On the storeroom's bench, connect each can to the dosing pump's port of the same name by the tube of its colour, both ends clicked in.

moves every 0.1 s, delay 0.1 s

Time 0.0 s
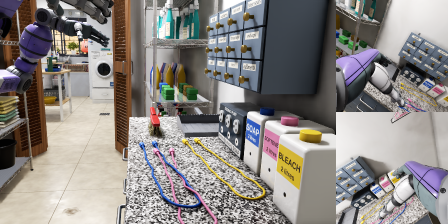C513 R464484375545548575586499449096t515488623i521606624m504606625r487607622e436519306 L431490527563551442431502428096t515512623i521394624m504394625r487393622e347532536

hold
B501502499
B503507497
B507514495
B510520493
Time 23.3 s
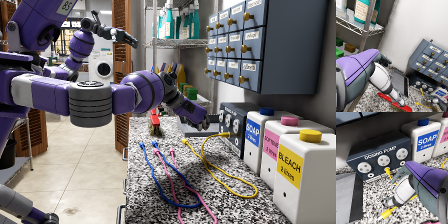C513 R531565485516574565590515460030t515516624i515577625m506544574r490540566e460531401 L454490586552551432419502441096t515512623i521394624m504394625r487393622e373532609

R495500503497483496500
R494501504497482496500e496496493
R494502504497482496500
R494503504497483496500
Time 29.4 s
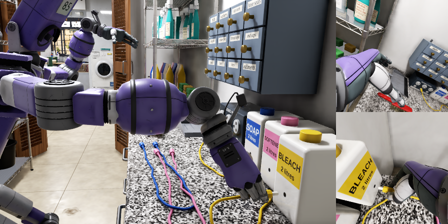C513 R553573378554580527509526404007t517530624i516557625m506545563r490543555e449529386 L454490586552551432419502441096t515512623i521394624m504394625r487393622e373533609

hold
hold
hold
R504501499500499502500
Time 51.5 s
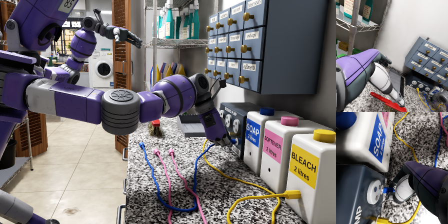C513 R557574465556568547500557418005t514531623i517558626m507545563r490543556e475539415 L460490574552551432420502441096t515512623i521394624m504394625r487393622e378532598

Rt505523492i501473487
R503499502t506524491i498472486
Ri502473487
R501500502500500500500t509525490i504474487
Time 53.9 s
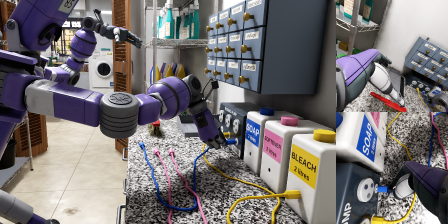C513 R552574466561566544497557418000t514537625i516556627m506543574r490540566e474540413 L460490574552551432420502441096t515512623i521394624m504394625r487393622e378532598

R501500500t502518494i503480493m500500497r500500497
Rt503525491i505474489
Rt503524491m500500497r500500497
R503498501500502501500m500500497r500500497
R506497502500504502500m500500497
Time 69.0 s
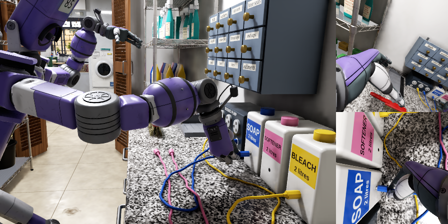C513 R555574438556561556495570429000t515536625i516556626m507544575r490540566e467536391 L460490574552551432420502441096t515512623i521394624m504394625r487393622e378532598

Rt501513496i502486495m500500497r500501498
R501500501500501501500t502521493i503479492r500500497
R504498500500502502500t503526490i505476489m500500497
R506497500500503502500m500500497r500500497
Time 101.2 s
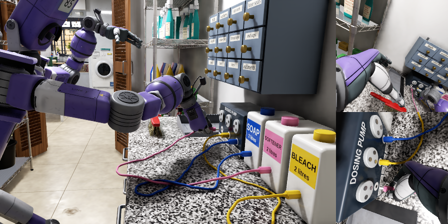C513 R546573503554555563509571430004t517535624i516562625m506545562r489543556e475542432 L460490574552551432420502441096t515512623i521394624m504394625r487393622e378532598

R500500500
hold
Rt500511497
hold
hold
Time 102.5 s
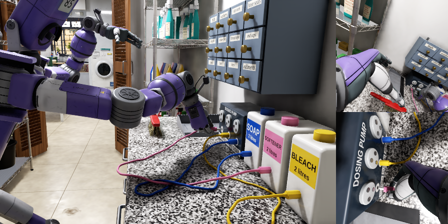C513 R548573503555558560503571429004t515535624i516562625m506545562r489543556e475540436 L460490574552551432420502441096t515512623i521394624m504394625r487393622e378532598

R506500501
R506500501
R506499501
R507499502t504512496i502487496
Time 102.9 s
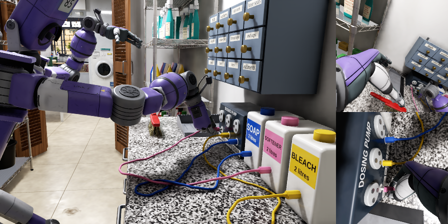C513 R551573504555559560502570429004t515535624i516562625m506545562r489543556e475539439 L460490574552551432420502441096t515512623i521394624m504394625r487393622e378532598

R507499502t504515495i502484494
Rt505518494i503481493
R503500501t504520492i504479491
Rt505523491i505477490
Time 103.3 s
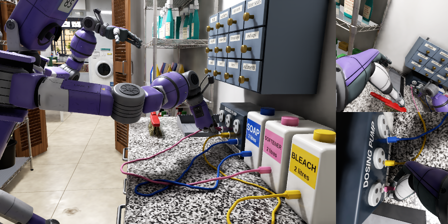C513 R552572504555559560502570429003t515536624i515562625m506545562r489543556e475538441 L460490574552551432420502441096t515512623i521394624m504394625r487393622e378532598

Rt505525489i505474489
R503499501501500499500i500473488
Rt506523490i497474488
Rt508522490i503475489
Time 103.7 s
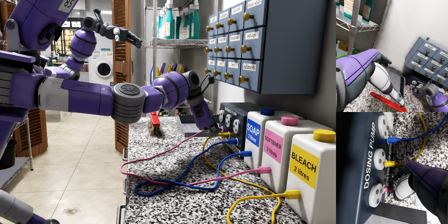C513 R553572504555558560502570429000t513538623i518561625m506545562r489543556e475538441 L460490574552551432419502441096t515512623i521394624m504394625r487393622e378532598

hold
hold
hold
R498503502500501501500t505518493i503482493
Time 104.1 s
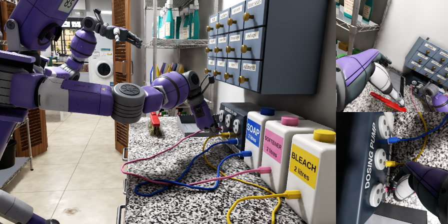C513 R553572504555558560503571429000t515537623i516560624m506545562r489543556e475538441 L460490574552551432420502441096t515512623i521394624m504394625r487393622e378532598

R494505503499502503500t502506498i501494498
R488505503499505505500t499499500i500501500
R482504503500507505500i500502500
R486502503500504504500t497500499i500502500
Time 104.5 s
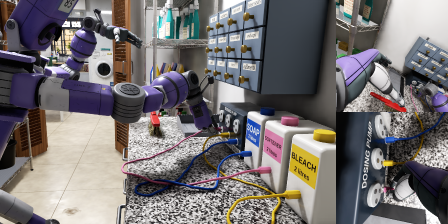C513 R550573504556561556496570429004t517535624i516562624m506545562r489543556e475538442 L460490574552551432419502441096t515512623i521394624m504394625r487393622e378532598

R494501501t498499499i500502500
Rt500493500i500504500m500501503r500498504
Rt500492501i499503501m500498507r500499505
Rt500496501i499500501m500499512r501497510
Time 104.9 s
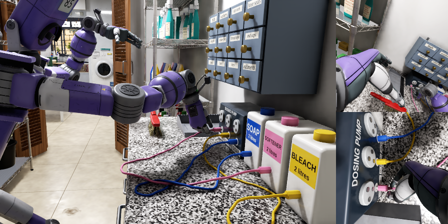C513 R547573505556562555493570429007t515533623i516564624m506545563r489543556e475538442 L460490574552551432420502441096t515512623i521394624m504394625r487393622e378532598

R499502499500500499500t501504500i500498500m500499509r501498507
R499504498500499499500t502514497i502489497m500501502r500499502
R500504498500498498500t500500501i500499500m500500501r500500501
R500501499500498498500
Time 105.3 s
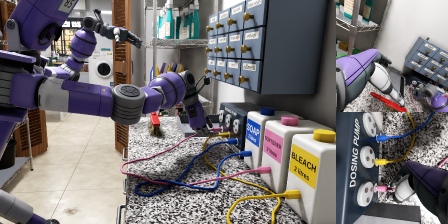C513 R547574504556562555494570429004t516534623i516562624m507544573r490540565e475539441 L460490574552551432420502441096t515512623i521394624m504394625r487393622e378532598

R500500500
Rt500497500
hold
hold
R499499499500499499500t500504500i500498500
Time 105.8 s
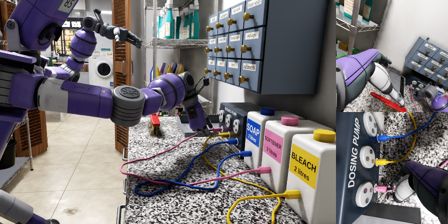C513 R547575504556561556496570429009t515530624i515564625m507543574r490540566e475540439 L460490574552551432420502441096t515512623i521394624m504394625r487393622e378532598

R499498498t500505500i500496500
Rt500505500i500496500
R501500499t500505500i501495500
R502500500t500504500i501495500
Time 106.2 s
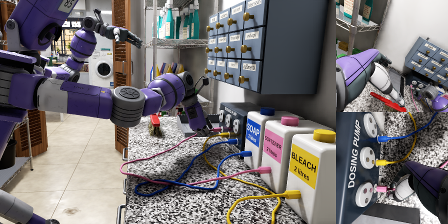C513 R547574504556560557497570429003t515534624i515560625m507543574r490540566e475540438 L460490574552551432419502441096t515512623i521394624m504394625r487393622e378532598

Rt500504500i501495500
Rt500505500
Rt501505498i501494498
R501500500t501513495i502486495m500500497r500500498
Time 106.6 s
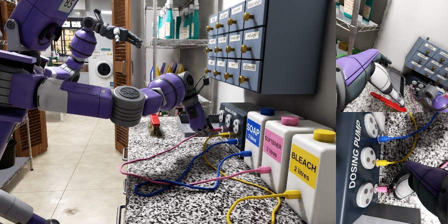C513 R547574503556560557497570429000t515537625i516557626m507543574r490540566e475540438 L460490574552551432420502441096t515512623i521394624m504394625r487393622e378532598

Rt502520492i503479491r500500497
R501499500500501500500t502521492i503479491m500500497r500500497
R504498501500503502500t502522491i501477490m500500497r500500497
R508496504500504504500m500500497r500500497
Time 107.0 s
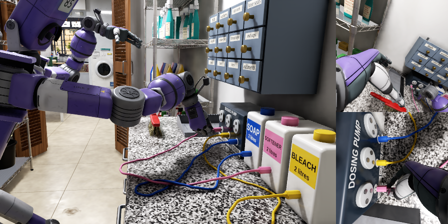C513 R547574503556561556496570429000t516540624i525555626m507543571r490540563e475540439 L460490574552551432420502441096t515512623i521394624m504394625r487393622e378532598

R508496505500503503500m500500497r500500497
R508498503m500500497r500500497
R510498502
R511498502m500500497r500501498
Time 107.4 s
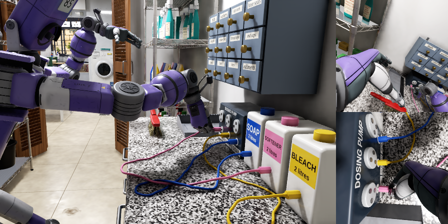C513 R549573504556563554490569429000t511541623i516557626m507543567r490540559e475537444 L459490574552551432420502441096t515512623i521394624m504394625r487393622e378532598

R511498502
R510499503
Rm500501498r500501499
hold
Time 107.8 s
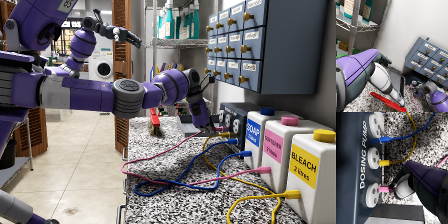C513 R550573504555564554490569428000t510542623i516558626m507544564r490541557e475536446 L459490574552551432420502441096t515512623i521394624m504394625r487393622e378532598

hold
R505500501r500501499
R501501500
R499502499501498497500
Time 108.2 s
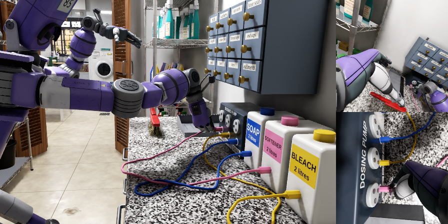C513 R550573504555564554490569429000t510542623i516558626m507545563r490542556e475536446 L459490574552551432420502441096t515512623i521394624m504394625r487393622e378532598

R498503499501497496500
R498502499
R499502499500499499500
R500501500
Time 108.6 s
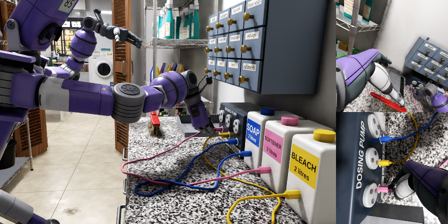C513 R550573504557561556494570429000t512541623i516557626m507545563r490543556e475538441 L460490574552551432420502441096t515512623i521394624m504394625r487393622e378532598

hold
hold
Rt505509496i503487494m500500502r500499502
R501500500t504489500i500507499m500499504r500498506
Rt503476501i499521500m500499509r500497507
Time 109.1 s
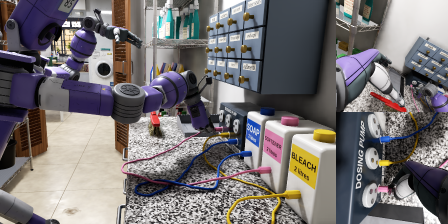C513 R550573504557561556495570429000t512540624i516557626m507545563r490542556e475538441 L460490574552551432420502441096t515512623i521394624m504394625r487393622e378532598

R501498499t503474501i498524500m500499505r500498507
R498497497i499517500m500500503r500500505
R493496494t500493500i500505500m499500504
R487492488t500499500
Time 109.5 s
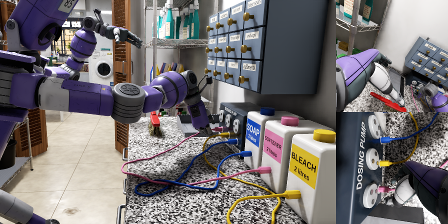C513 R549573503557561556495570429032t516515624i515579626m507543570r490540565e475538441 L460490574552551432420502441096t515512623i521394624m504394625r487393622e378532598

R482488485i500499500
R477485484
R472482486
R468479490
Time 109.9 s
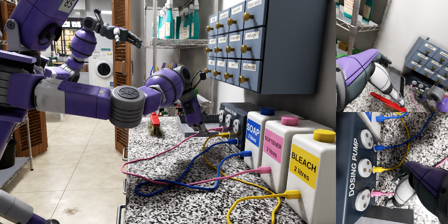C513 R540567497557560556495570429033t515514624i515579626m506543574r490540566e476539428 L460490574552551432419502441096t515512623i521394624m504394625r487393622e378532598

R465477493
R469480496
R474483497e501488490
R481488498e501486490
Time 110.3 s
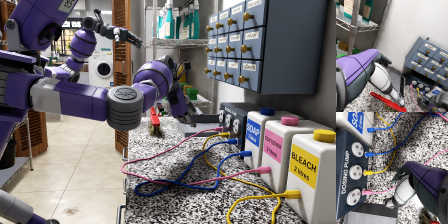C513 R528559494557560556495570429033t516514624i515579626m506543574r490540566e476538423 L460490574552551432419502441096t515512623i521394624m504394625r487393622e378532598

R488493499e501489495
R495497500
hold
hold
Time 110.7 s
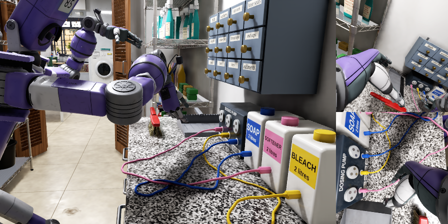C513 R522555493557561556495570429033t516514624i515579626m506543574r490540566e476533420 L460490574552551432419502441096t515512623i521394624m504394625r487393622e378532598

hold
hold
hold
hold
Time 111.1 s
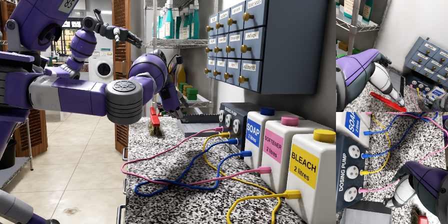C513 R522555493557561556495570429033t516514624i515579626m506543574r490540566e476533420 L460490574552551432420502441096t515512623i521394624m504394625r487393622e378532598

hold
hold
hold
hold
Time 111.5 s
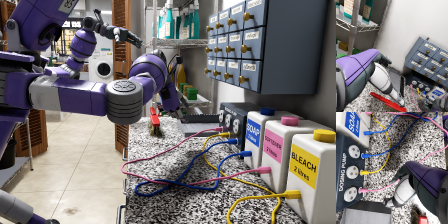C513 R522555494557561556495570429033t516514624i515579626m506543574r490540566e476533420 L460490574552551432420502441096t515512623i521394624m504394625r487393622e378532598

done
